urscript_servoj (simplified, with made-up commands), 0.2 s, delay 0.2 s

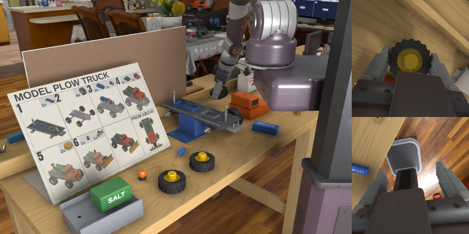R joints -13 14 17 130 0 19 13, 326 -127 1019, 0 0 -100, 0 -100 0, 94. L joints 6 45 37 79 104 -10 -43, 521 277 866, 28 20 -94, 91 -37 19, 75. Torso joints 793. Base. Camera -801 406 1329, 91 4 -40, 4 -100 -2
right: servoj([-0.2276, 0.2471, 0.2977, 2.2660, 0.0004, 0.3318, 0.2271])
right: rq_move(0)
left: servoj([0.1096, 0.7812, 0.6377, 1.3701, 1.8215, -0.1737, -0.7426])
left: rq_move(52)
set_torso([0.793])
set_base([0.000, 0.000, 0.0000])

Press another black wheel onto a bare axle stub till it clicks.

right: servoj([-0.2277, 0.2591, 0.2815, 2.2757, -0.0003, 0.3259, 0.2278])
left: servoj([0.0759, 0.6780, 0.8685, 1.2085, 1.8213, -0.2887, -0.4277])
left: rq_move(79)
set_base([0.000, 0.000, 0.0001])
